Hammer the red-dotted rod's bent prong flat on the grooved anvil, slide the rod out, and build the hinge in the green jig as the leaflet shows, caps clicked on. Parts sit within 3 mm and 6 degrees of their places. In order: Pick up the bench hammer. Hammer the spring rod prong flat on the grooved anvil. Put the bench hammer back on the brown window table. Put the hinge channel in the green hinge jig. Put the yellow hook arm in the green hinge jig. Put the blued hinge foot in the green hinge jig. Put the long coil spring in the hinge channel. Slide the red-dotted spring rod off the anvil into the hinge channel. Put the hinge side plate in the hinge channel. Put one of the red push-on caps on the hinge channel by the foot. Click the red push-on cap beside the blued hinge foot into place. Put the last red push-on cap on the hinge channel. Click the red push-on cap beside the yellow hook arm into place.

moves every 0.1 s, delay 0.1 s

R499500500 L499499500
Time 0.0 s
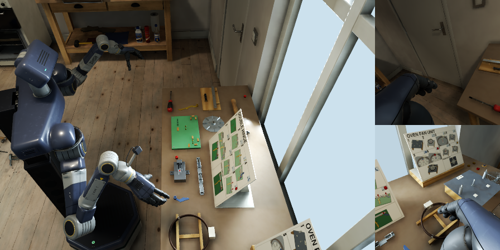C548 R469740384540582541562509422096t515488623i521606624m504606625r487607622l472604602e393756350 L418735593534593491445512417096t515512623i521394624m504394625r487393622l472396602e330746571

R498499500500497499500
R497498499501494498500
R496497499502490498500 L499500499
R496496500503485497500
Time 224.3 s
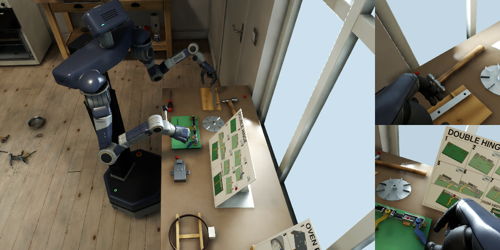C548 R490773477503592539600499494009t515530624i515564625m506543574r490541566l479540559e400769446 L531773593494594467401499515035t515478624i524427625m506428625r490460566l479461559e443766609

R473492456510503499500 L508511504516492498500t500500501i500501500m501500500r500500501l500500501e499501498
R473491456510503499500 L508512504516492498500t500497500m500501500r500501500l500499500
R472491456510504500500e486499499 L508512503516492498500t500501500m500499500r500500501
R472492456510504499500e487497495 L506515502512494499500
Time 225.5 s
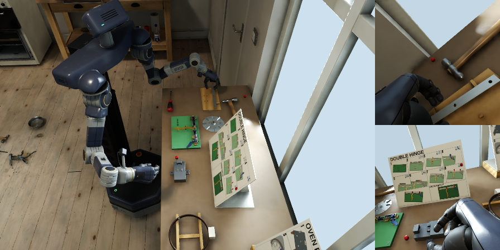C548 R457760420520563575597500475009t515530624i515564625m506543574r490541566l479540559e382766442 L537785596500600500400500497034t515478624i524429625m506428625r490460566l479461559e442769604

R484494477506502498500
R491497487503502499500
R497499496
hold
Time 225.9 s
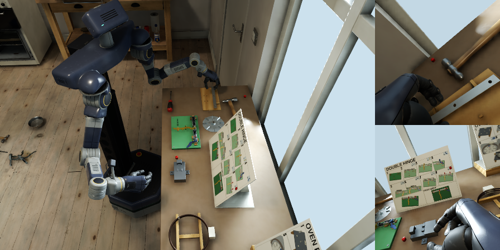C548 R451758411524557579596500471009t515530624i515564625m506543574r490541566l479540559e379763437 L537785596500600500400500497034t515478624i524429625m506428625r490460566l479461559e442769604

L499500501
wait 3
R500500502 L500499501
hold
hold
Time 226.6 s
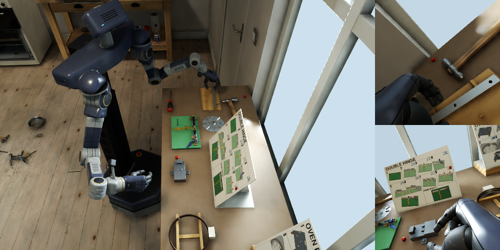C548 R452758411523557579596500471009t515530624i515564625m506543574r490541566l479540559e379763437 L537785596500600500400500497034t515478624i524429625m506428625r490460566l479461559e442769604

L499500501
hold
L501502499
L506509493
L510515489
L511519489
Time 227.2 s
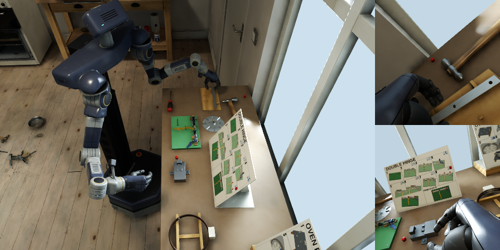C548 R451758412523557579596500471009t515530624i515564625m506543574r490541566l479540559e379763437 L538787595500600500400500497034t515478624i524429625m506428625r490460566l479461559e443769604

L510521491
L505521495
L501520499
L499518501e493502495
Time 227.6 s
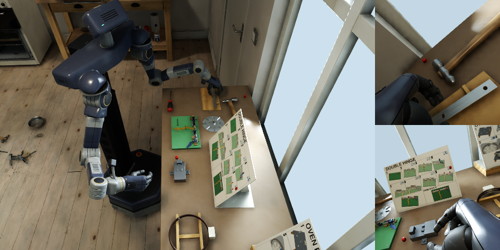C548 R452758411523557579596500471009t515530624i515564625m506543574r490541566l479540559e379763437 L542796591499600500400499497034t515478624i524429625m506428625r490460566l479461559e444770601

L499514501e495501497
L499507500e498501498
Li500499500m500499500
Lt500496500i500502500m500501500r500500499
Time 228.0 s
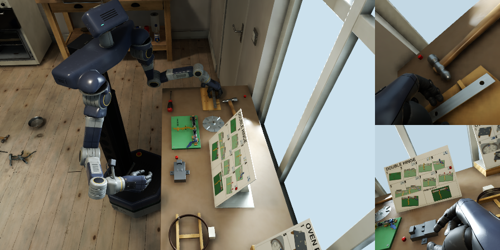C548 R451758411524557579596500471009t515530624i515564625m506543574r490541566l479540559e379763438 L542801591500600500400500497035t515478624i524429625m506428625r490460566l479461559e442771600

Lt501492499i500504500m500504500r500500497l501499498
L499502501t501487498i499506499m500506499
L499499501r500500497l501499497
L499497501t500506501i500498500m500497501r500500502l500500502
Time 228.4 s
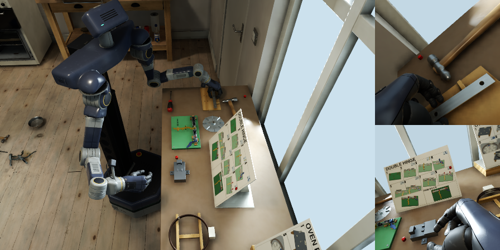C548 R452759411523557579596500471009t515530624i515564625m506543574r490541566l479540559e379763437 L542801591500600500400500497022t516469623i523431625m506433624r490460564l479460558e442771600

Lr500500502l500500502
Lt499510502m500496501
Lr500500501l500500501
L499499500t500501500
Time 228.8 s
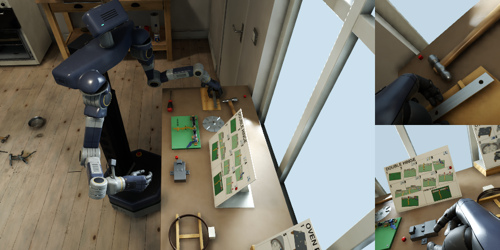C548 R452758411523557579596500471009t515530624i515564625m506543574r490541566l479540559e379763438 L542800591500600500400500497034t515477624i523429625m506429625r490460566l479460559e442770600

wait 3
Lt500496500i500503500m500504500
Lt500495500i500504500m500505500
Li500504500m500505500
Lt500496500i500504500m500505500
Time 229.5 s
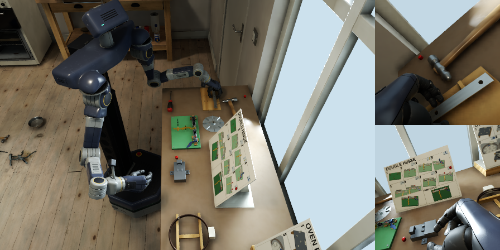C548 R452758411523557579596500471009t515530624i515564625m506543574r490541566l479540559e379763438 L542800591500600500400500497027t515474624i523432625m506433625r490460566l479461560e442770600

Lt500496500i500504500m500505500
Lt500496500i500504500m500505500
Lt500496500i500504500m500506500
Lt500501500i500504500m500501499
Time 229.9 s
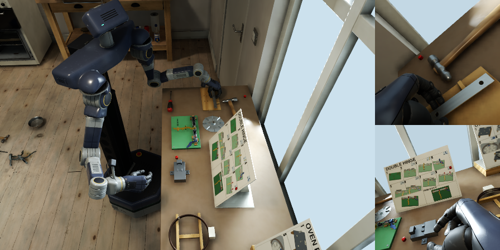C548 R452758411523557579596500471009t515530624i515564625m506543574r490541566l479540559e379763438 L542800591500600500400500497019t515470624i523436625m506437626r490460566l479461560e442770600

Li500504500m500500499
Lt500496499i500501500m500503499
Lt501488497i500502499m500506498r500500498l500500498
Lt501483495i499505498m500509497r500500497
Lt501482495i499506498l501500497
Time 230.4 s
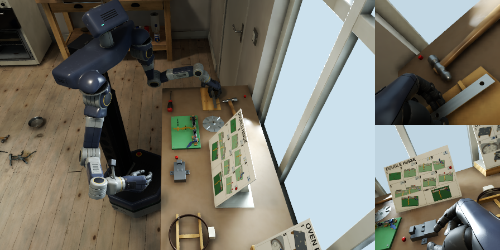C548 R452758411523557579596500471009t515530624i515564625m506543574r490541566l479540559e379763438 L542800591500600500400500497017t515470624i524438625m506439625r490460566l479461559e442770600

Lm499509497r500500497
Lt501484496r500500497l501499498
Lt501485495m499509496r500500497l500500498
Lr500500497l500500498
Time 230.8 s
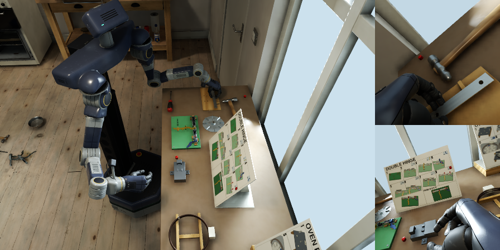C548 R452758411523557579596500471009t515530624i515564625m506543574r490541566l479540559e379763438 L542800591500600500400500497015t515469624i524438625m506439626r490460561l479460555e442770600

L500498501
L499491501r500499497l500499498
L499481500
L499470500
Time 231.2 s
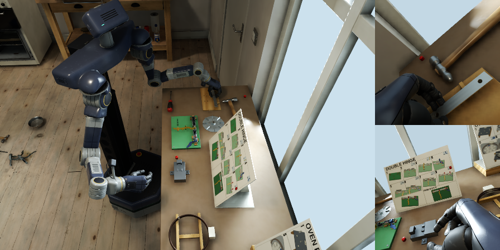C548 R452758411523557579596500471009t515530624i515564625m506543574r490541566l479540559e379763438 L542798591500600500400500497015t516469624i524438625m506439625r491460559l479460553e442770601

L498463498r499499498l500499498
L493464487
L487471474e509497503
L481484463500499500500r500498499e503502494
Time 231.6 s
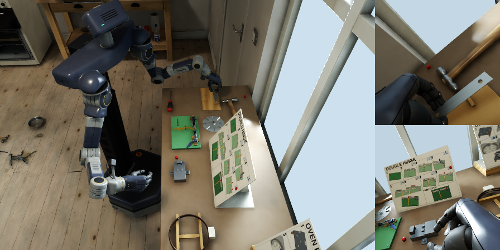C548 R452758412523557578596500471009t515530624i515564625m506543574r490541566l479540559e379763438 L541783587500600500400500497015t516469624i524438625m506439625r490459556l478458551e447768604

L477495455e498506486
L476499452
L477500453
L477500453500499500500
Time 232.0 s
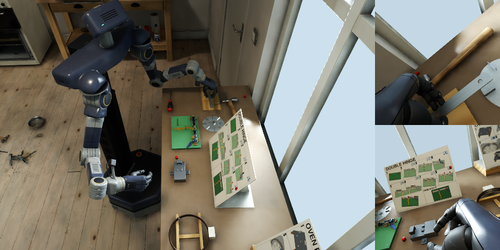C548 R452758411523557579596500471009t515530624i515564625m506543574r490541566l479540559e379763438 L531780567500600500400500496015t516469624i524438625m506439625r490457556l478458551e447770599

L477500453e507502489
L476499453e513500492
L477499453e518498491
L477500453500499501500e522496489
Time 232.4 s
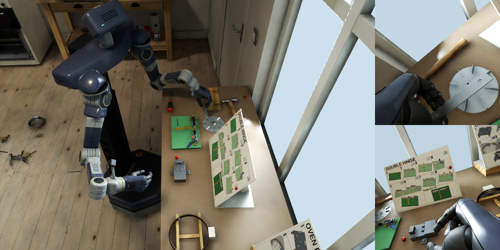C548 R452758411523557579596500471009t515530624i515564625m506543574r490541566l479540559e379763438 L522780545501600500400501495015t516469624i524438625m506439625r490457556l478458551e449772593

L477500453e526495486
L477501454e527495483
L478503457499499500500e524495481
L483512467
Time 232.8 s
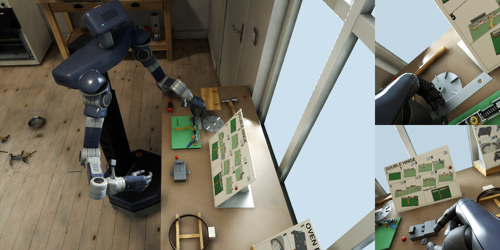C548 R452759411523557579596500471009t515530624i515564625m506543574r490541566l479540559e379763438 L512781524500600500400500494015t516469624i524438625m506439625r490457556l478458551e460770587

L489521479
L494524490
L497521497
L499512501
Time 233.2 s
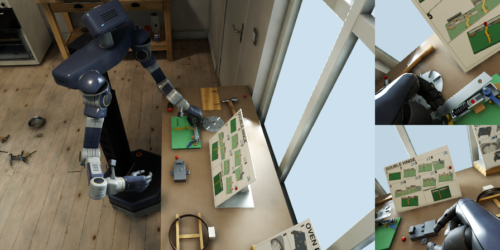C548 R451758411523557579596500471009t515530624i515564625m506543574r490541566l479540559e379763438 L508791515500600500400500493015t516469624i524438625m506439625r490457556l478458551e459771583

hold
hold
L499500501
hold
L500500501500501499500
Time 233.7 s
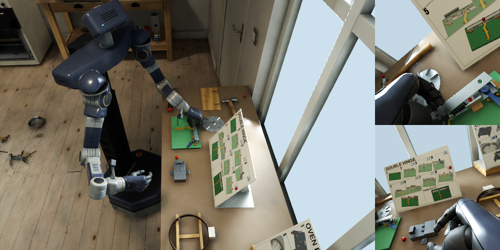C548 R452759411523557579596500471009t515530624i515564625m506543574r490541566l479540559e379763438 L508792515500600500400500493015t516469624i524438625m506439625r490457556l478458551e458771583

L500500501501503499500
L500501502501503499500
L500501502500503498500
L500501501500503498500
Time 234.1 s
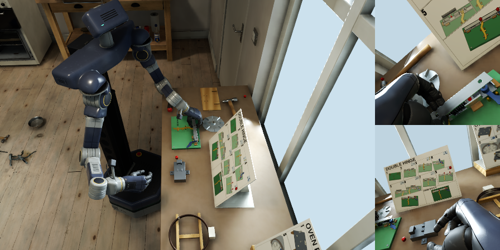C548 R451758411523557579596500471009t515530624i515564625m506543574r490541566l479540559e379763438 L508792516501600501400501496015t516469624i524438625m506439625r490457556l478458551e457771583

L500501501501502498500t500485496m499510496
hold
L499500501500501500500
hold
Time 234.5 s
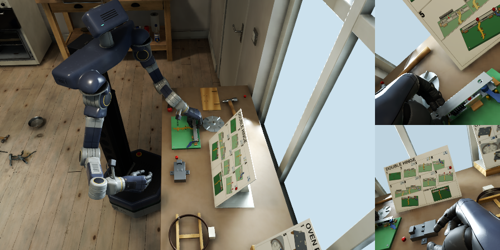C548 R451758411523557579596500471009t515530624i515564625m506543574r490541566l479540559e379763438 L509793516504600502400504499015t515469624i524438625m506440625r490457556l478458551e455772584

hold
L500499502500500501500
hold
L500502501500501501500e506498501
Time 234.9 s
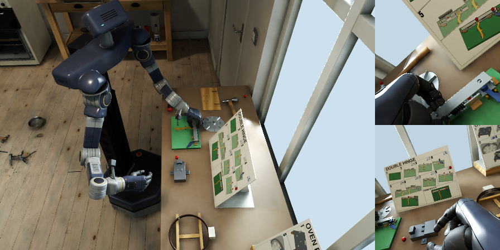C548 R451758411523557579596500471009t515530624i515564625m506543574r490541566l479540559e379763438 L509793516503600502400503500015t515469625i524438625m506440625r490457556l478458551e456772584

L500504501e504499502
L500503501500500501500e501499500
hold
L499499501500500500500
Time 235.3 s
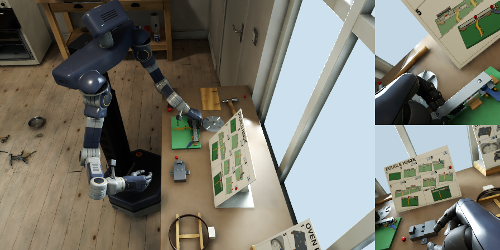C548 R452758411523557579596500471009t515530624i515564625m506543574r490541566l479540559e379763438 L509794516501600502400501501015t515469625i524438625m506440625r490457556l478458551e456771585

L499499502
hold
hold
L500503501
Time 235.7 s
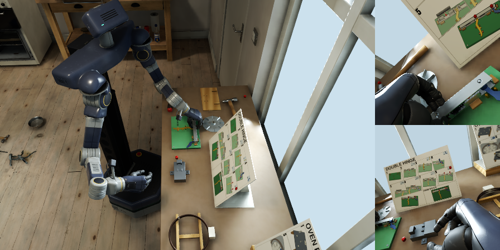C548 R451759411523557579596500471009t515530624i515564625m506543574r490541566l479540559e379763438 L509794516501600502400501501015t515469625i524438625m505440625r490457556l478458551e456771585

L500506501
L499504501
hold
hold
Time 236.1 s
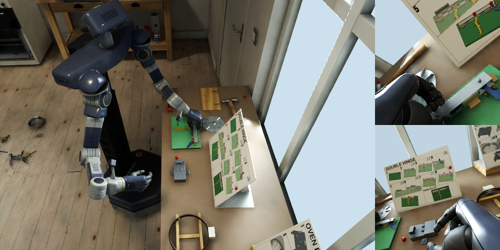C548 R452758411523557579596500471009t515530624i515564625m506543574r490541566l479540559e379763438 L509796516501600502400501501015t515469625i524438625m505440625r490457556l478458551e455772585

Lt499492498i499503499m500505498
Lt500501500i500501500m500501500
Lt500502500i500498500m500499500
Lt500502500i500497500m500497500
Lt500503500i500496500m500496500
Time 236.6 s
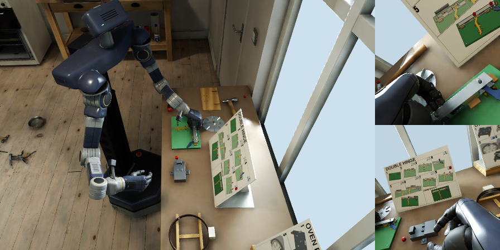C548 R452758411523557579596500471009t515530624i515564625m506543574r490541566l479540559e379763438 L509796516501600502400501501019t515472625i524437625m506439626r490457556l478458551e455772585

Lt500504500i500496500m500494500r500501502l500501501
Lt500502500r500503503l500501504
Lr500502506l500501503
Lr500501504l501501505
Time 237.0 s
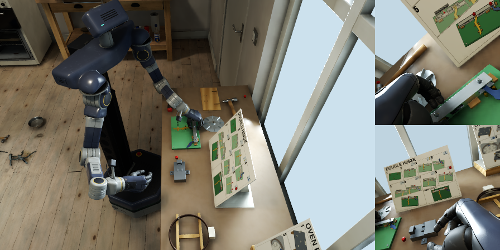C548 R451758411523557579596500471009t515530624i515564625m506543574r490541566l479540559e379763438 L509796516501600502400501501027t515475625i523433625m506433626r490459558l478460553e455772585

Lm501500499l500500503
Lr500500502l500500503
Lr500500502l500500502
Lr500500502
Lr500500502
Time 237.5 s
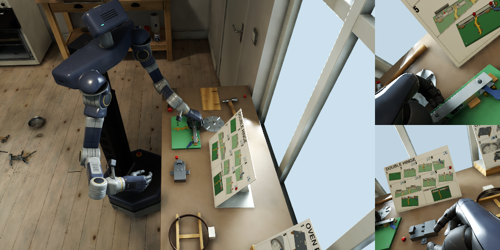C548 R451758411523557579596500471009t515530624i515564625m506543574r490541566l479540559e379763438 L509796516501600502400501501027t515474625i523433625m507432625r490459564l478460558e455772585

Lr500500502l501500501
L500493501r500500502
L500481502l500501501
L503471505l500501501
L509465510500498500500
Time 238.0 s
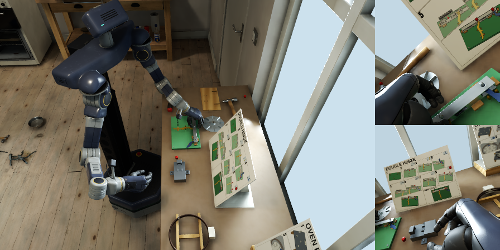C548 R451758411523557579596500471009t515530624i515564625m506543574r490541566l479540559e379763438 L509791516501600502400501501027t515474625i523433625m507432625r490460566l479461559e457771584

L518470519499496500500e521491503
L530484529498495500500e510494511
L538494536498494500500e502497515
L540498538498493500500e500497514
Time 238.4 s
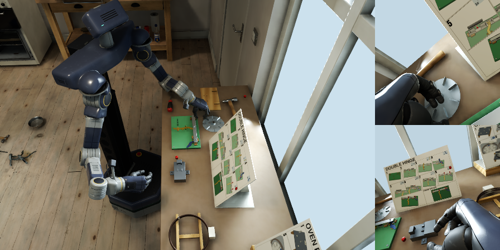C548 R452759411523557579596500471009t515530624i515564625m506543574r490541566l479540559e379763438 L519781525501600500400501495027t515474625i523433625m507432625r490460566l479461560e464768586

L540500538498493500500e502495513
L539500538498493500500
L539499538499493499500
L539499537499493499500
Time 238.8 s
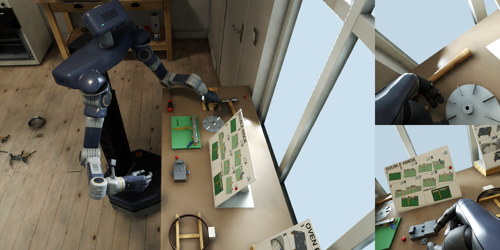C548 R452758411523557579596500471009t515530624i515564625m506543574r490541566l479540559e379763438 L537780542501600498401501484027t515474625i523433625m507432625r490460566l479461560e465766592

L540499537498493499500
L540500537498493499500e514488512
L539500537498493499500
L539499538498492499500
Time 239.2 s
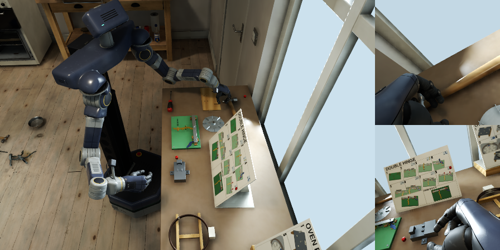C548 R452758411523557579596500471009t515530624i515564625m506543574r490541566l479540559e379763438 L555781558502600496404501474027t515474625i523433625m507432625r490460566l479461560e470762597

L539499537498493499500
L539499536499493499500
L539499537499493499500e520481506
L539499537498493499500e520479506
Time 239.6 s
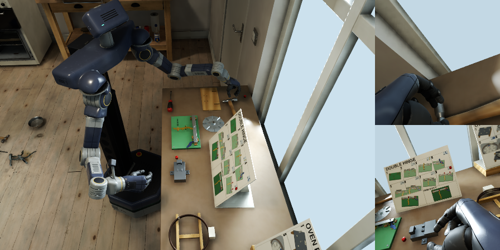C548 R452758411523557579596500471009t515530624i515564625m506543574r490541566l479540559e379763438 L572781575503600493407500463027t515474625i523433625m507432625r490460566l479461560e477756600

L538501537498493499500e521478503
L537503534499493499500
L529508527499494498500
L516516516
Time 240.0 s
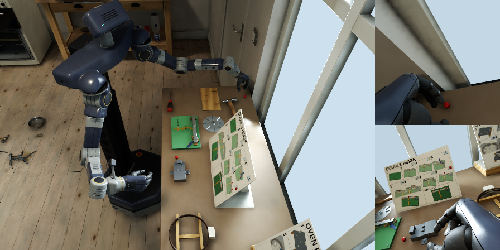C548 R452758412523557578596500471009t515530624i515564625m506543574r490541566l479540559e379763438 L590782592504599490412499453027t515474625i523433625m507432625r490460566l479461560e488744601

L506517507500499499500
hold
hold
hold
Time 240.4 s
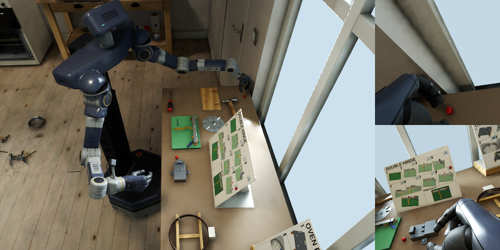C548 R452758412523557578596500471009t515530624i515564625m506543574r490541566l479540559e379763438 L592787594505599490412500452027t515474625i523433625m507432625r490460566l479461560e488744600

L499500500
L502504502
L506510504
L508515505
